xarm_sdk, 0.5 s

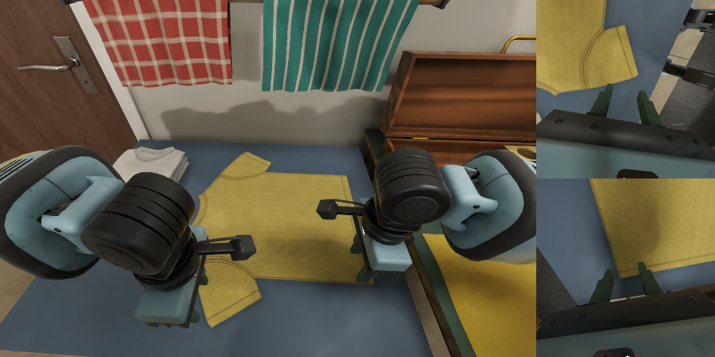R 410 -157 830, 0 -1 -100, 100 0 0, 43. L 327 123 856, 0 0 -100, -100 -1 0, 43. Base. Head 3 46. Camera 217 4 1241, 70 4 -72, 5 -100 0
right.set_servo_cartesian([409.6, -157.2, 830.1, -179.7, 0.4, 90.0])
right.set_gripper_position(333)
left.set_servo_cartesian([326.9, 122.8, 856.1, 179.8, 0.0, -89.7])
left.set_gripper_position(333)
base.move(0.0, 0.0, 0.0)
head.move(2.9, 45.7)

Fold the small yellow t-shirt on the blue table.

right.set_servo_cartesian([407.8, -159.6, 818.8, -179.8, 0.4, 90.0])
right.set_gripper_position(288)
left.set_servo_cartesian([331.3, 108.0, 834.0, 179.8, 0.1, -76.4])
base.move(0.1, 0.1, 0.0)
